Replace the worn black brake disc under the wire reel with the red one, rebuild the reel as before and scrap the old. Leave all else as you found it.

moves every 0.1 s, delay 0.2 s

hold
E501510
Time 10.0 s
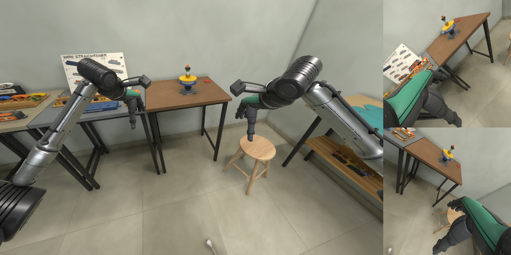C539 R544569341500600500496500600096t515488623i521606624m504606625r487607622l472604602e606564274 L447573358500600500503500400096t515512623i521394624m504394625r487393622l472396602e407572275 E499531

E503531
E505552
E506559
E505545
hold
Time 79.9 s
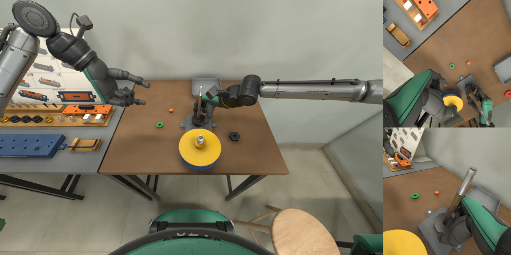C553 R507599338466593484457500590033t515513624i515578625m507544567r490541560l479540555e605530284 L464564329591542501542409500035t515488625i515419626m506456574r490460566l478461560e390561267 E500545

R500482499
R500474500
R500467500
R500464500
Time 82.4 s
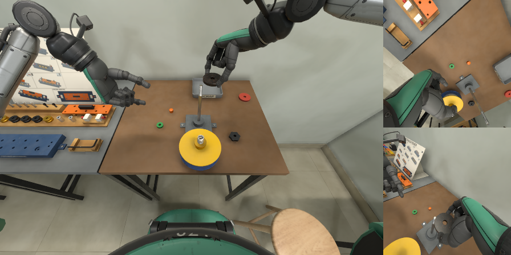C553 R520555340466593484457500590033t515514624i515578625m507544567r490541560l479541554e615518272 L464564329591542501542409500035t515488625i515419626m506456574r490460566l478461560e390561267 E500545

R526542503 L500500500
R521552502
R519557502
R518560502e504515495
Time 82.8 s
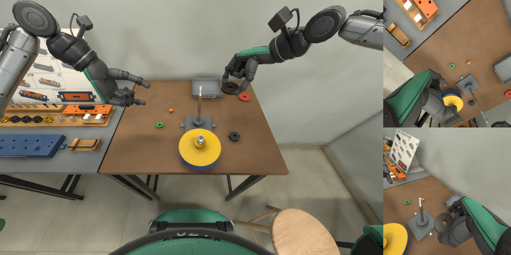C553 R533569342466593484457500590033t515514624i515578625m507544567r490541560l479541554e619526266 L464564329591542501542409500035t515488625i515419626m506456574r490460566l478461560e390561267 E500545

R517559502e501513499
R514554502e499513502
R509546501e499513502
R504533500e498510503
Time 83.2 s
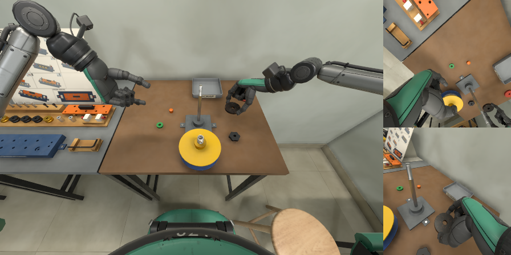C553 R540593343466593483457500590033t515514624i515578625m507544567r490541560l479541554e620532266 L464564329591542501542409500035t515488625i515419626m506456574r490460566l478461560e390561267 E500545

R502523499e498507503
R500514500e498503503
R500510500t500505500i500496500
Rt500502500i500499500
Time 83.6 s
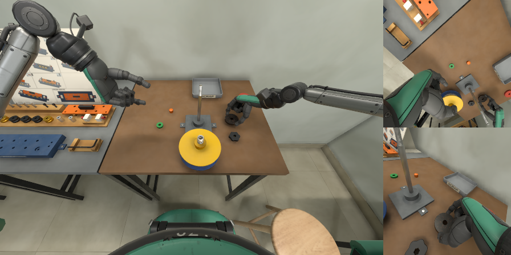C553 R542607343466593483457500590033t515514624i515578625m507544567r490541560l479541554e619535267 L464564329591542501542409500035t515488625i515419626m506456574r490460566l478461560e390561267 E500545

Rt500499500i500501500
Rt500499500i500502500
Rt500498500i500502500
R500501500t500498500i500503500
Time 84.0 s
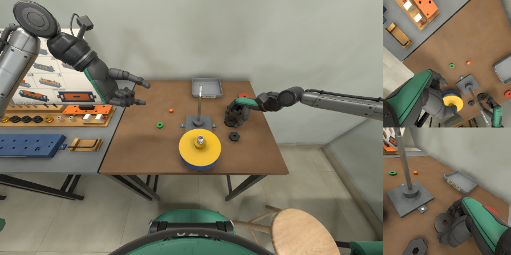C553 R542608344466593484457500590035t515512624i515579625m507544567r490541560l479541554e619535268 L464564329591542501542409500035t515488625i515419626m506456574r490460566l478461560e390561267 E500545

Rt500494500i500507500m500500501r500500501l500500501
Rt500494500i500509500m500500504r500499503l500499502
Rt500494500i500508500m500500505r500499505l500499504
Rm500500505l501498503
